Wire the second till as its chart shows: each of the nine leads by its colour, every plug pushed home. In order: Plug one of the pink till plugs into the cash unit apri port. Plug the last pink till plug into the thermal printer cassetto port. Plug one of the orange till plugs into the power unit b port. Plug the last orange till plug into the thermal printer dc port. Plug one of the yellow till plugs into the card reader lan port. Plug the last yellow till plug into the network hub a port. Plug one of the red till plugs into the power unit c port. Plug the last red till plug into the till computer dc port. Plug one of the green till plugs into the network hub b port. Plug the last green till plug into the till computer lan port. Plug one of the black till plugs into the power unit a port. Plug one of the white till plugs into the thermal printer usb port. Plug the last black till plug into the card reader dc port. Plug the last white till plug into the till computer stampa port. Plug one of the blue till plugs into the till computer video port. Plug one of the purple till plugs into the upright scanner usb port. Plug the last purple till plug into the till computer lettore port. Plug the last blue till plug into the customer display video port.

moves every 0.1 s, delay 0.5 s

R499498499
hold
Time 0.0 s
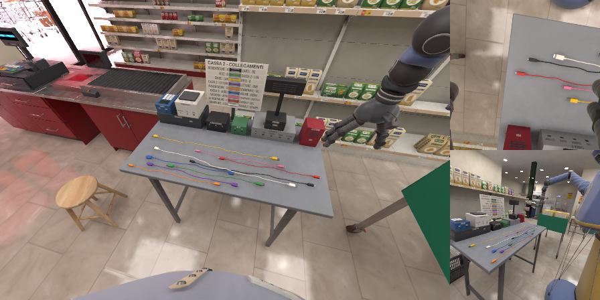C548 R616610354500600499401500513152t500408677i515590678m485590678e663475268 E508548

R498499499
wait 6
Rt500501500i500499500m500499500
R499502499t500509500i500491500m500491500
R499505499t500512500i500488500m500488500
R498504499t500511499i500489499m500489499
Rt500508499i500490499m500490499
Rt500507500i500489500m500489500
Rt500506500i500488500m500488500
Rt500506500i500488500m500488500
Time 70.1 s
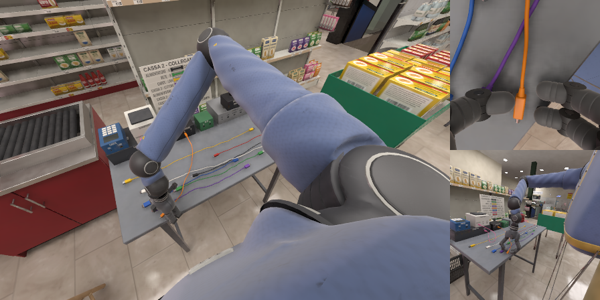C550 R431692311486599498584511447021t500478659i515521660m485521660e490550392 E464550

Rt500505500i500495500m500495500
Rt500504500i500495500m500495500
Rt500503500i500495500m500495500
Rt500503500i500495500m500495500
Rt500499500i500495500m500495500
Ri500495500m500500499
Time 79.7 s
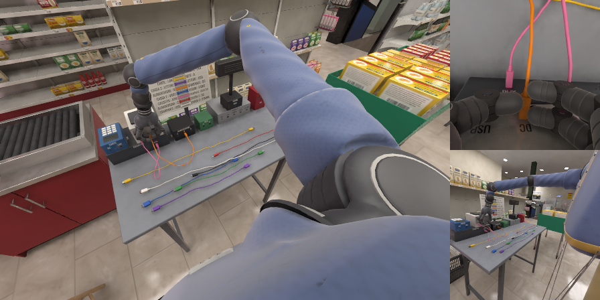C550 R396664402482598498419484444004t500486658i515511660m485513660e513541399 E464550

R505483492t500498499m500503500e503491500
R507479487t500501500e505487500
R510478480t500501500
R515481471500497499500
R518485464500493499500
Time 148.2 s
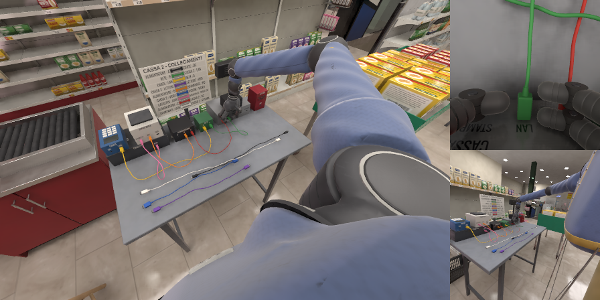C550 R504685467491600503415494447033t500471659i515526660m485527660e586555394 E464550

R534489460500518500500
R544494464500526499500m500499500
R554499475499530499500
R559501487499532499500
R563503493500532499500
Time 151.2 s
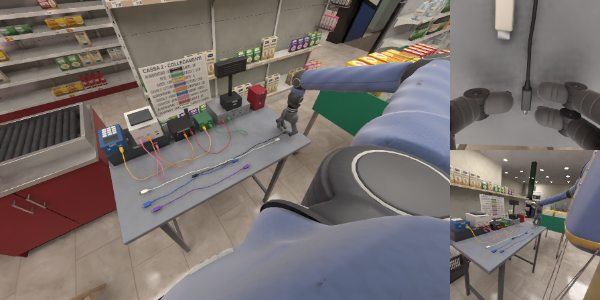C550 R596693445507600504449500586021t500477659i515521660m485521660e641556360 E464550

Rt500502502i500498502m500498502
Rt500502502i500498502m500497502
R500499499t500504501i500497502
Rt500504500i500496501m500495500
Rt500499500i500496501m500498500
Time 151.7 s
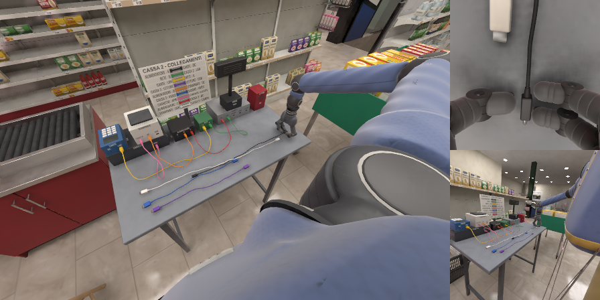C550 R596695445507600505450499586013t500481656i515516658m485517658e641556360 E464550

Ri500500501m500500499
Rt500505497i500498499m500495497
Rt500511495i500494497m500491496
Rt500514492i500491495m500488494
Rt500513493
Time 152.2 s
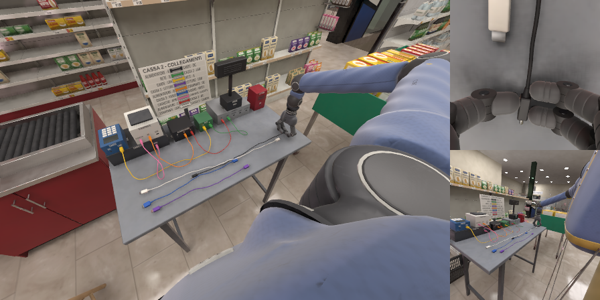C550 R596695445507600505450499586007t500484659i515513659m485514661e641556360 E464550

Ri500491496
hold
hold
hold
hold
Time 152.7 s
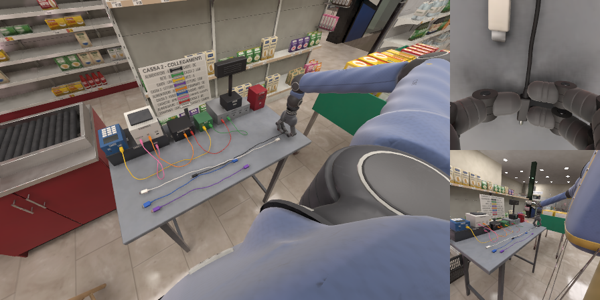C550 R596695445507600505450499586005t500485658i515511658m485513660e641556360 E464550

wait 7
R499490498
R499481498
R500471498500497500500
R500465498499494500500
R499457498499490500500
R497451498498487499500
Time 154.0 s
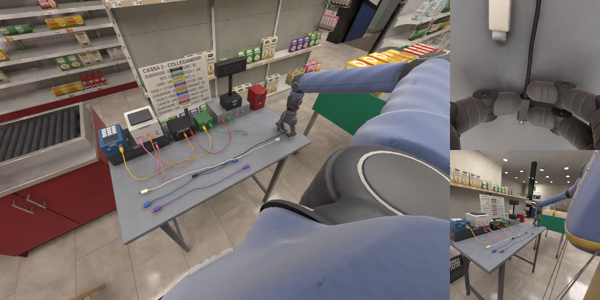C550 R596694445507600505449499586005t500485658i515511659m485513660e642555360 E464550

R489447496498484498500
R477448492497483498500
R461460487497482498500
R447476482497482498500
R440489480498482498500
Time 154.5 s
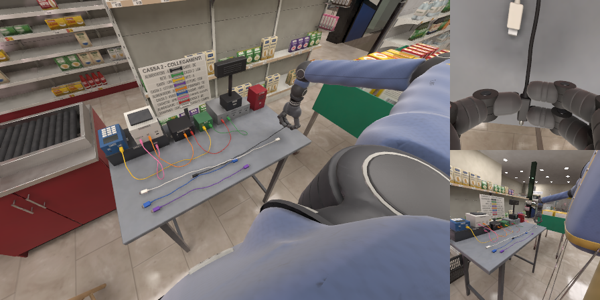C550 R596674445506600505438500578004t500485658i515511659m485513660e647553354 E464550

R438496479498482498500
R438499479498482498500
R439499478498482498500
R439499478498482498500
R439498478498482498500
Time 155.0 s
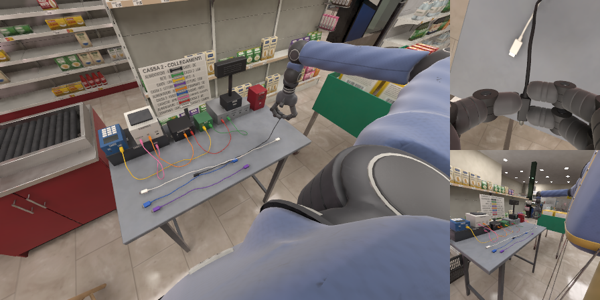C550 R574657438508600505416504554004t500485658i515511659m485513660e642551359 E464550

R439498479499482498500e460486529
R439498478499482498500e460487528
R439498478499482499500e456491527
R440499478499482499500e456496525
R440498479500483499500e449487525
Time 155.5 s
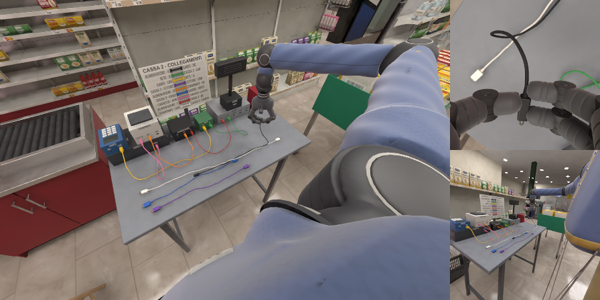C550 R542657427511599506403509522004t500485658i515511659m485513660e626550374 E464550

R441499479500483498500e444474524
R441497479500482498500e443473521
R441498478500482498500e444485518
R441500478500482498500e443495516
R441502479500482498500e442500514
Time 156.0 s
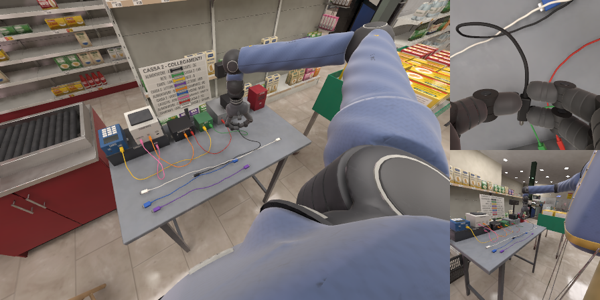C550 R510657415512599509401513489004t500485658i515511659m485513660e600543389 E464550

R442508479501483499500e442503511
R443516479501484499500e440507508
R447526481500490500500e444516506
R450533484500496500500e445521504
R453535494e442508500
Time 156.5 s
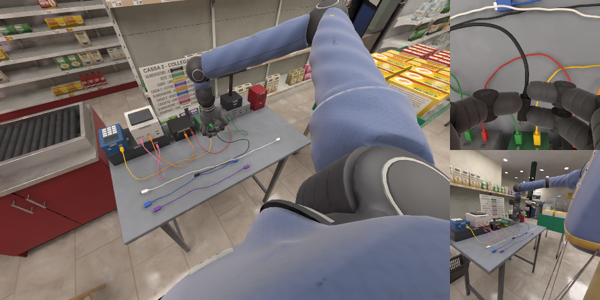C550 R479658405513598514411518457004t500485658i515511659m485513660e567535399 E464550

R455536505e448510498
R461528518e461514497
R469521527
R476513531
R483508529
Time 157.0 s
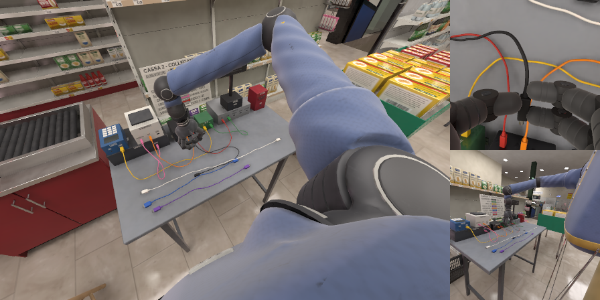C550 R451673397513598516420520444004t500485658i515511659m485513660e533539401 E464550

R488506522
R490503517
R494500509
R498499503
hold
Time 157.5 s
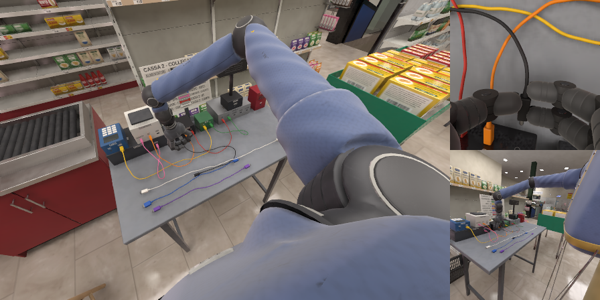C550 R435684410513598515420519444004t500485658i515511659m485513660e517545399 E464550

hold
hold
hold
hold
R498498503501501500500
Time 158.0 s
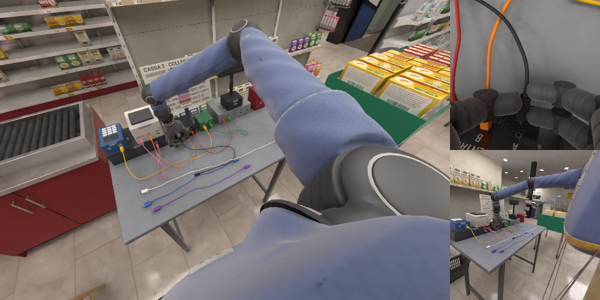C550 R432685415512598516419519444004t500485658i515511659m485513660e515547399 E464550

R496498508e494501499
R495499508e494501499
R496499506e495501499
R497499504
R497497504
R498498502
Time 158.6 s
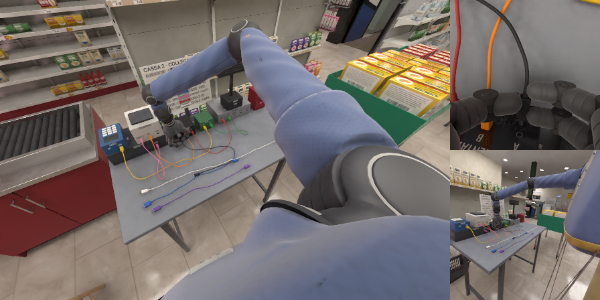C550 R431685416512598517419519445004t500485658i515511659m485513660e514547399 E464550

R499498500
hold
hold
R498498502
R496498505
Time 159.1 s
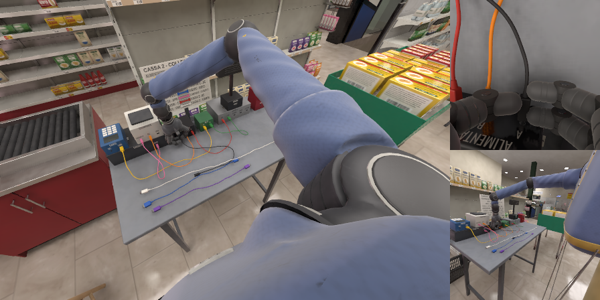C550 R429686419512598516419519445004t500485658i515511658m485513660e512547398 E464550

R495498507
R495498508
R495498507
hold
R497497504501501501500
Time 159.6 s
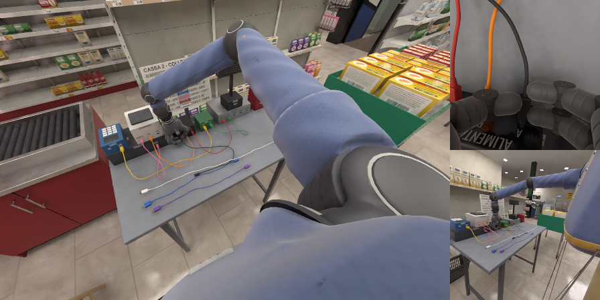C550 R429686420512598516419519445004t500485658i515511658m485513660e512547398 E464550

hold
hold
R499498501m500488494
R500498499t500506496i500497498m500494496
R500498499t500494500i500509501m500506499
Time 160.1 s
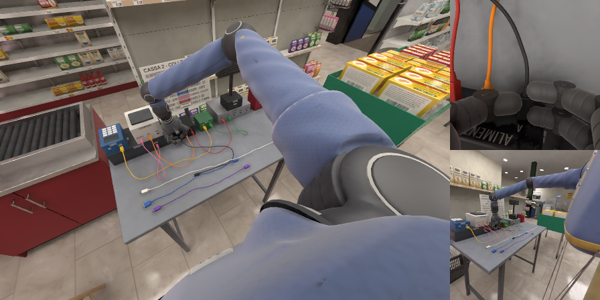C550 R428686422512598517419519445004t500485658i515511658m485513660e511547399 E464550

R500498499500500500500t500486501i500511501m500514500
R500496498t500484502i500513501m500516500
R500494497t500488502i500513501m500515501
R502489495t500493501i500509501m500511500
R504484491t500498500m500503500
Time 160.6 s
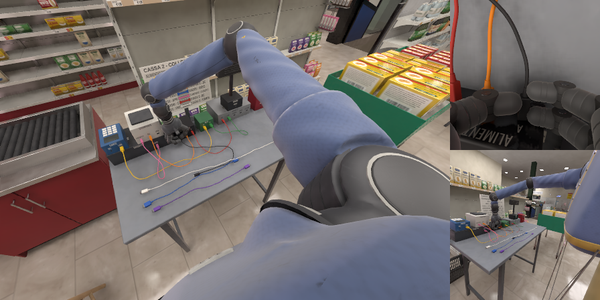C550 R428686421511598517419519445006t500484658i515512658m485514660e512547398 E464550

R507479486t500501499m500498500
R511477481e513487502
R515478473500498500500e516486502
R518482464499495500500e519487502
R518488455498487501500
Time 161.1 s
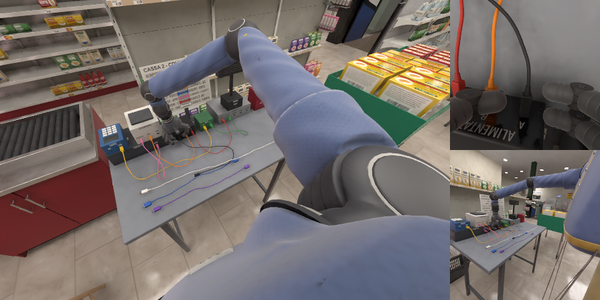C550 R429682420511598517419519445040t500468660i515529660m485533660e514545399 E464550

R512491448498478502500
R496496445497474502500
R479500445496473502500e490500499
R468503447496473502500e477502497
R464503449496473502500e475505497
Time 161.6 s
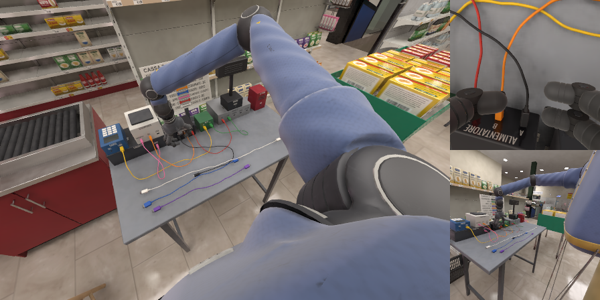C550 R437673404508598518424518437037t500470659i515529660m485529660e525537400 E464550

R464502450495473502500e474506496
R465502450495472501500e471506495
R465502451495473501500e467508493
R465502453496474501500e467505492
R468504457496476501500e468506491
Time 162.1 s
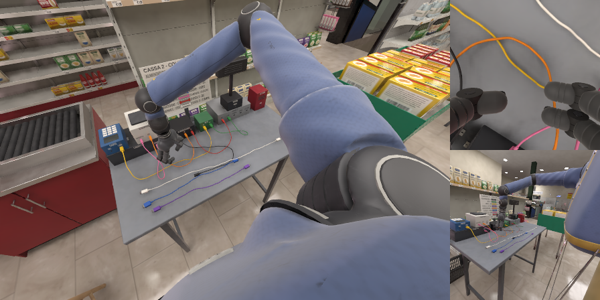C550 R427673376496599513463511408037t500470659i515529660m485529660e518537399 E464550

R472505461496479500500
R477507468497482500500
R482511475497485500500
R489514484498491500500
R495514491499496501500
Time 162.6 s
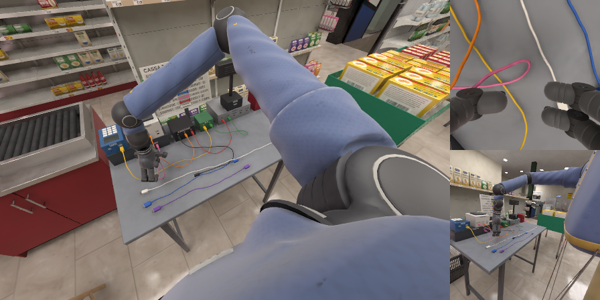C550 R409675351491600502512503401037t500470659i515529660m485529660e500538395 E464550

R498509497500498501500
hold
hold
R500498498
hold
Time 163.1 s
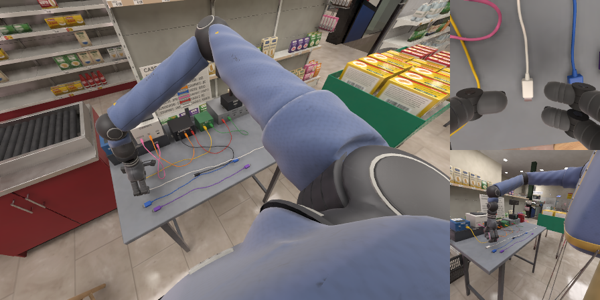C550 R401682339492600496534499406037t500470659i515529660m485529660e489544391 E464550

hold
R500507498500498500500t500505500i500495500m500495500
R500516497500496499500e494510498
R499521497500495499500i500495500m500495500
R499520497500496500500t500503500i500496500m500496500
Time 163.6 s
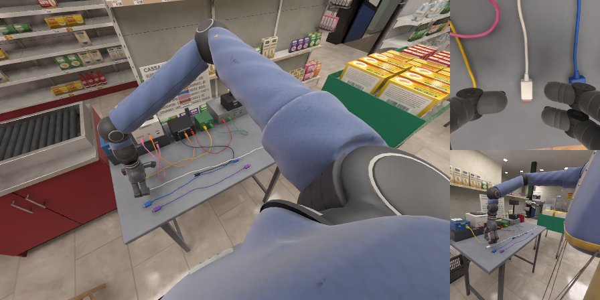C550 R401682339492600496535499406037t500470659i515529660m485529660e489544391 E464550

R500518497500497500500t500499500i500499500m500499500
R501512498t500503498i500496499m500496499
R500506498t500499500i500499500m500499500
Rt500504499i500496499m500496499
Rt500500501i500501501m500501501
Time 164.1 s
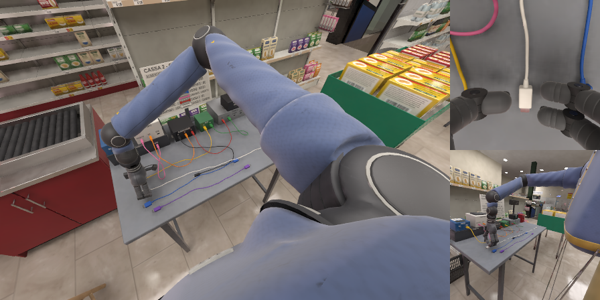C550 R401691339493600495540499409027t500475659i515524660m485524660e487550390 E464550

hold
Ri500503502
Ri500503502m500501500
Rt500505500i500497501m500495500
Ri500496501
Rt500505500m500495500
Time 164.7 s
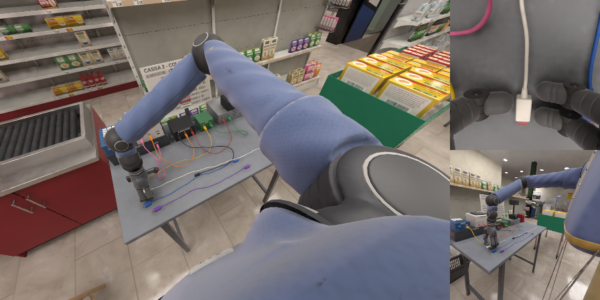C550 R401695338493600495542498409023t500476658i515521659m485522660e486553390 E464550

Rt500504500i500496501m500495500
Rt500498500i500496501m500499500
Ri500496501
Ri500496501
Ri500496501
Ri500496501
Ri500496501
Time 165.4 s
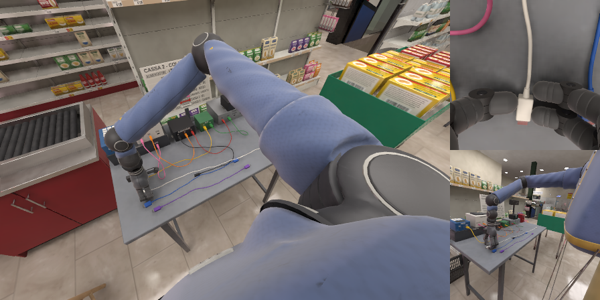C550 R400695338493600495542498409013t500482659i515516659m485517661e486553390 E464550

Rt500503499i500499500m500498499
Rt500509497i500496498m500493497
Rt500514493i500492495m500489495
Rt500515492i500490494m500488494
Rt500514493
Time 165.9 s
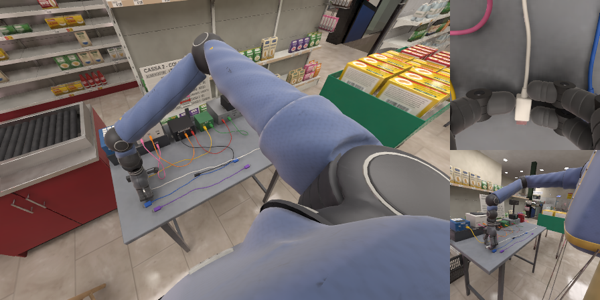C550 R400695338493600495542498409013t500478659i515510660m485517660e486552390 E464550

Ri500490495
hold
hold
R500492499
R500483499500501500500
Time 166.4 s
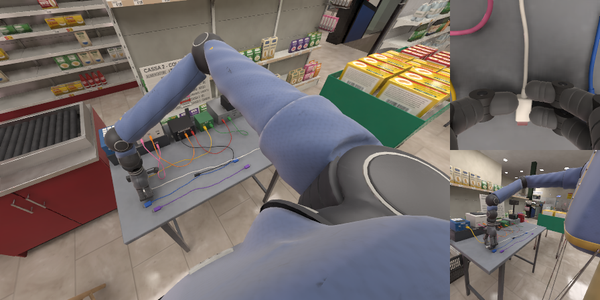C550 R400695338493600495542499409008t500482658i515509659m485516660e486553390 E464550

R500473499500507500500
R501468498500513499500e505480502
R501461501499520499500
R502457505499527499500
R508460514498530498500
R514465523498531498500e530486510
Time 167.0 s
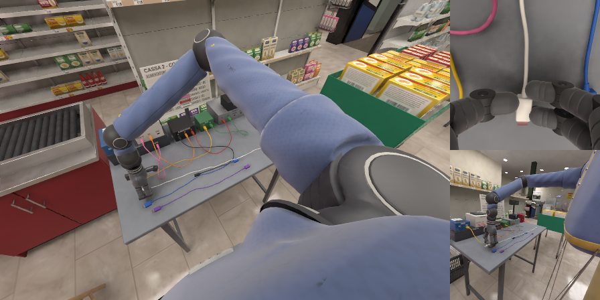C550 R401688339492600495538499407008t500482658i515509659m485516660e488549391 E464550

R519476533498531499500e536491511
R521487538498531499500e538499511
R522495540498531499500e539505511
R522498540498531500500e540507510
R522498541498531500500e538507508
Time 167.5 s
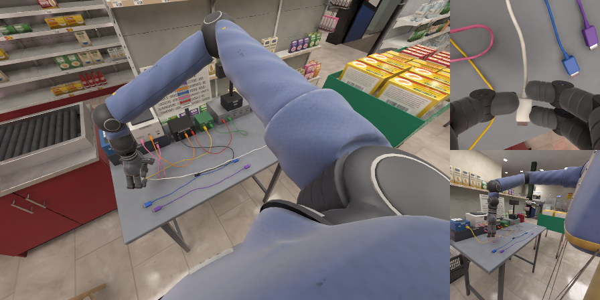C550 R404668345492600497490496401008t500482658i515509659m485516660e498539394 E464550

R522497541499530500500e538506507
R515495542499527500500e530505505
R505495543499523500500e519505503
R492499542500513500500e503504501
R483503540e490504499
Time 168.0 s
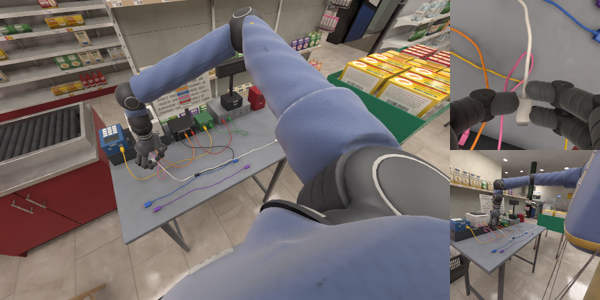C550 R415665367491600497436492423008t500482658i515509659m485516660e519540399 E464550

R480504534e483505498
R482505527501500500500e484505498
R486502521
R491502515
R495500507
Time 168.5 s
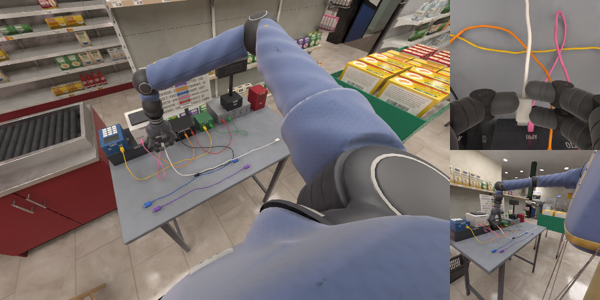C550 R415665390490599498415491448008t500482658i515509659m485516660e524541400 E464550

hold
hold
hold
R497498504
R494498509501499501500
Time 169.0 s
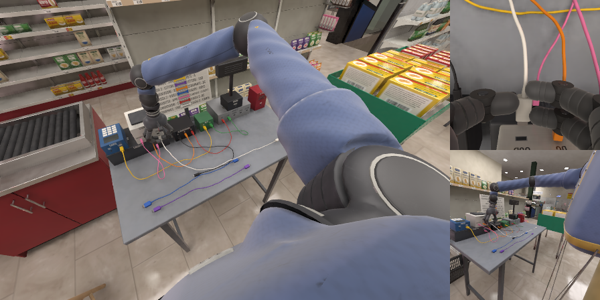C550 R409667401490600499415491448008t500482658i515509659m485516660e519542399 E464550

R494499508
R496499506500500500500
R497499505
R497499503
R497498502
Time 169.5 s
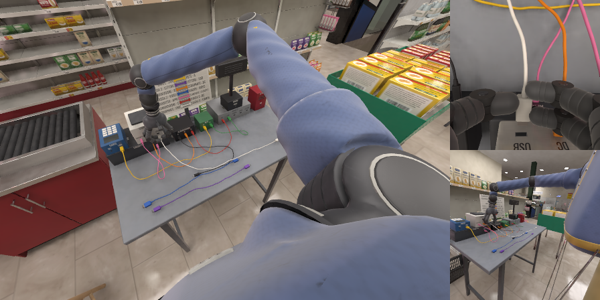C550 R407666403489599499415491448008t500482658i515509659m485516660e518542399 E464550

R498499501
hold
hold
R497499503
R495499506
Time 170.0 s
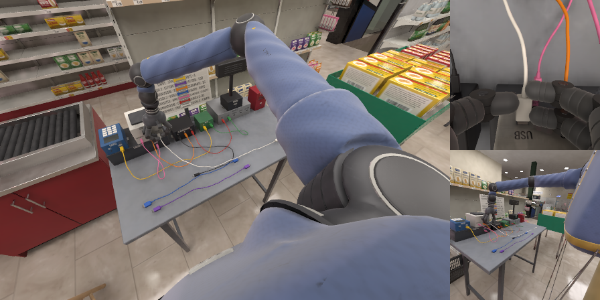C550 R406666406489599499415490447008t500482658i515509659m485516660e517543399 E464550

R494499507
R494499507
R495498505
hold
hold
R498498502t500512493i500492495m500490495
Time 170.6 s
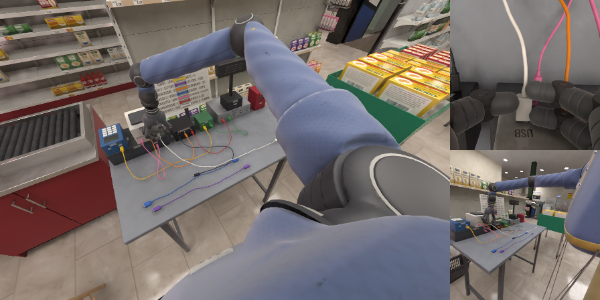C550 R405666408489599499415490448008t500482658i515509659m485516660e516543400 E464550

R499498499500500500500t500503498i500502498m500498498
R499498499t500493500i500510500m500507500
R499498499t500490501i500511500m500511500
R499496498t500489502i500516502m500512501
R499493497t500494501i500510501m500512501
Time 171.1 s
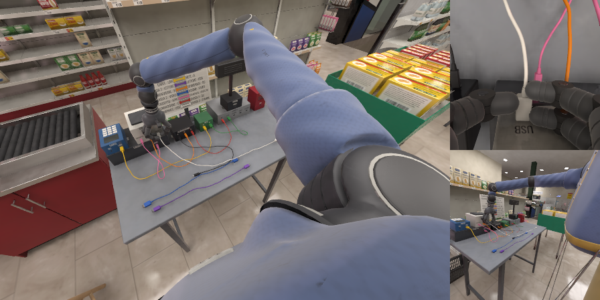C550 R405667408489599499416490447008t500482658i515509659m485516660e515543400 E464550

R500488495t500498500m500509501
R503483492m500506501e503491500
R507479486m500500501e509489501
R511477479t500501500m500497500e512488501
R516480471500497500500m500496500e515488501
